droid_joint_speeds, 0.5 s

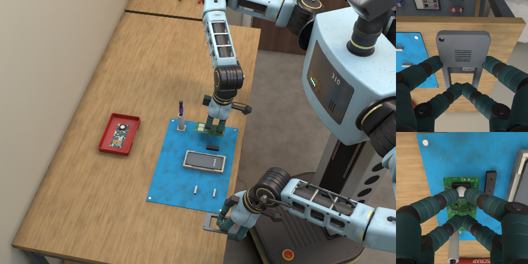R joints 101 41 -109 125 -98 79 -155, 387 -125 62, 12 -8 -99, 51 86 0, 5, tips 18 -11 129, 19 10 129, -19 5 130, -19 -5 130. L joints 119 68 -123 123 85 -58 -64, 478 221 114, 35 -19 -91, 48 87 0, 41, tips 19 29 130, 19 -28 130, -19 -4 130, -19 5 130. Torso joints 657. Base. Camera 707 680 1135, -19 -59 -79, -95 31 0

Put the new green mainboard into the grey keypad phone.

[-0.09, -0.56, 0.08, -0.57, 0.09, -0.03, -0.05, 1.00, 0.001, 0.011, -0.006, 0.000, -0.015, -0.009, 0.000, -0.015, -0.011, 0.000, 0.015, -0.011, 0.00, 0.00, 0.00, 0.00, 0.00, 0.00, 0.01, 0.77, 0.000, 0.000, 0.000, 0.000, 0.000, 0.000, 0.000, 0.000, 0.000, 0.000, 0.000, 0.000, 0.001, 0.000, 0.000, 0.000]
